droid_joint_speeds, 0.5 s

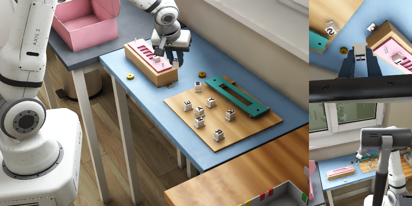R joints -30 21 116 25 30 -59, 485 302 113, 13 32 -94, -93 35 -1, 19. Torso joints 434. Camera 398 -949 877, 0 81 -59, 99 -7 -9

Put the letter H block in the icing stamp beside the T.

[-0.33, 0.20, -0.32, 0.05, 0.40, -0.87, 0.88, 0.000]
